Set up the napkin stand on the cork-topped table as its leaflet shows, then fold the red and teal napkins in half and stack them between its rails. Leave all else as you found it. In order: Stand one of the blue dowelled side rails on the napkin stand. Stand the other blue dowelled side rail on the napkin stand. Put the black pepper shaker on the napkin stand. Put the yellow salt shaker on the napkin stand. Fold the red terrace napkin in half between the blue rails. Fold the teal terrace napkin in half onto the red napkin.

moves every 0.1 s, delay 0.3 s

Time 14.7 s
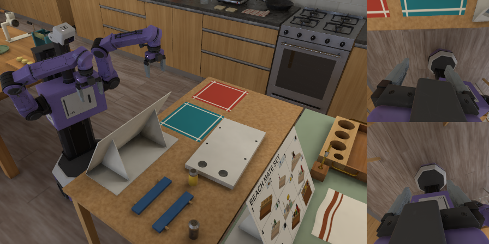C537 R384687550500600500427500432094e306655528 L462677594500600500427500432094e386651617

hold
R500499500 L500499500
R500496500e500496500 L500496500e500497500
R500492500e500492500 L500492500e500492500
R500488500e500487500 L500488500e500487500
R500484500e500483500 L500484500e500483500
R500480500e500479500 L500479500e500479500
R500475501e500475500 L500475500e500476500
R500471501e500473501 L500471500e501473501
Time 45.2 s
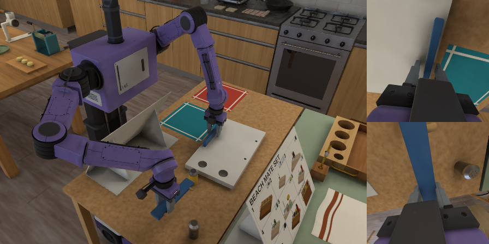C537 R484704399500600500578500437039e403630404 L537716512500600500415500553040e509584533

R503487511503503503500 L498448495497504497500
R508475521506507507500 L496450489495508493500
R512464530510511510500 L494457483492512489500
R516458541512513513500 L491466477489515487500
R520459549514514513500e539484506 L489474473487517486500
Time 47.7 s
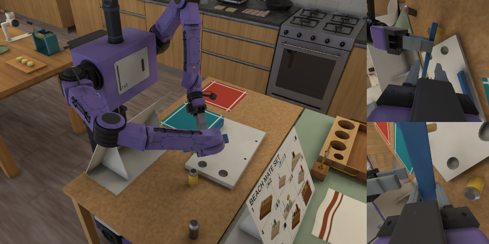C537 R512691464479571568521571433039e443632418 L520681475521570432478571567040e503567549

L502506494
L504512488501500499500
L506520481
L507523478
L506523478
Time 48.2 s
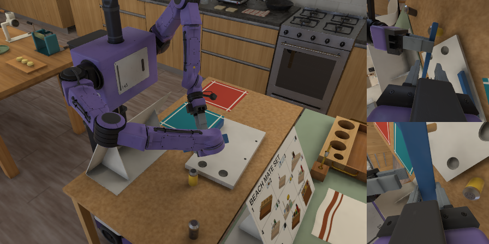C537 R512691464479571567521571432039e443632418 L521682474521570432478571567040e503567549

L505520481
L503513487
L502507494
hold
L500500500500500500460
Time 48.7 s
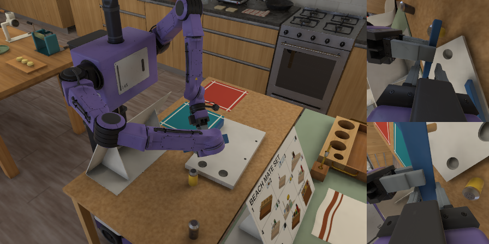C537 R512691464479571567521571433039e443632418 L523691466522571433479570568040e505575539

hold
hold
hold
hold
hold
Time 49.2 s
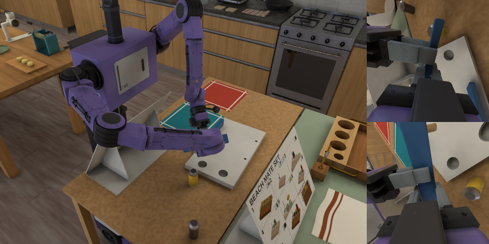C537 R512691464479571567521571433039e443632418 L524692465522571433479570568018e505577537

R500500500500500500521
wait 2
R500500500
R501496497
R503491492
R505482483
R507475475
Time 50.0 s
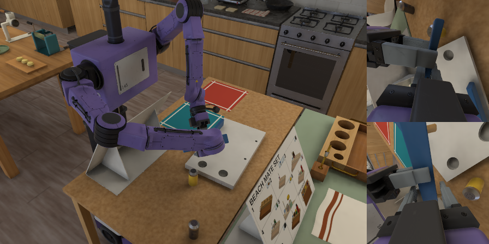C537 R512691464479571567521571433060e443632418 L524692465521571433479570568018e505577537

R507473465497499499500
R505479454493496498500e505488503
R501491444488493496500e504490502
R496504437484490494500e501493500
R493514432481488493503e496495498
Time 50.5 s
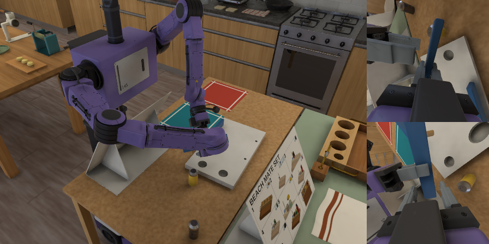C537 R514684457479571567522570432060e443628418 L524692465522571433479570568018e505577537

R491519430479487491500e493498495 Le499501501
R490521429478487491503e490500493 Le500500501
R491520429479487489500e487501491
R492520429479487489500e484502490 Le500501501
R493520429479487488500e481504488 Le500501500
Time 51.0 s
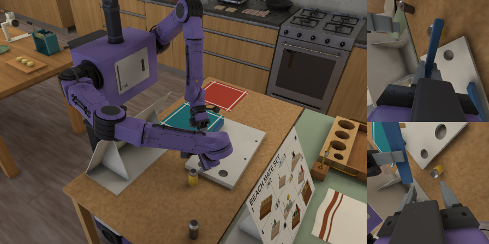C537 R514685432478585548536553423063e443626418 L524692465522571433479570568018e505577537

R494518430480487487500e480505488
R494518432481487486500e478506487 Le503500500
R494516440483489488500e479506489
R496512454487491490500
R498508470491494493500
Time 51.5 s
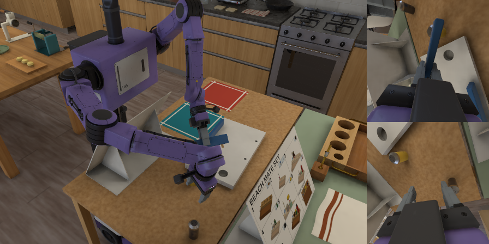C537 R511693403487597518557522421066e437627414 L524692465522571433479570568018e505577538

R499505483
R499502492497498498500 L500500501
hold
R500500499
hold
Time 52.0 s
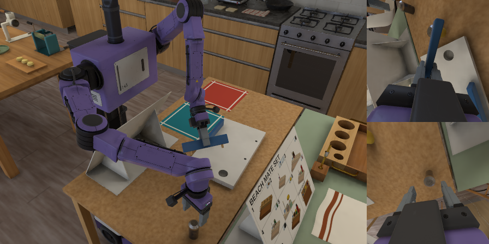C537 R509697385499600501567502426066e431628411 L524692465522571433479570568018e506577538

hold
hold
R500507501
R500515501
R500526501
R500532501500501499500
